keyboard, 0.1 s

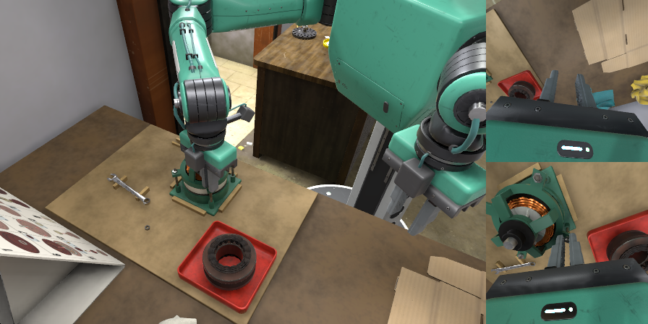R -58 529 483, 0 100 1, 74 1 -67, 9. L 240 385 294, 1 100 0, 46 0 -89, 30. Base. Camera 1446, 1 69 72, 100 -2 0

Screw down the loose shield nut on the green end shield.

R> e12 x9
